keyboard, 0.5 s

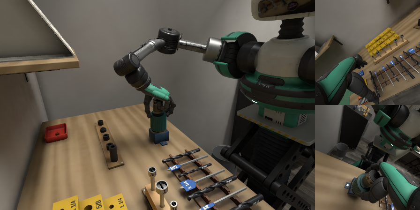R -4 275 612, -3 99 12, 96 0 27, 53, tips 14 13 124, 24 81 126, 6 80 125, -10 40 61, -21 40 55. L 268 145 178, 0 100 0, 89 0 45, 96, tips 15 12 123, 21 -106 124, 4 -106 125, -13 -107 122, -28 -104 102. Base. Camera 1247, -1 37 93, 100 2 0

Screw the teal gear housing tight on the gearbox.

R> w1 e59 x15 ring 0 1 -4 little -1 1 -3
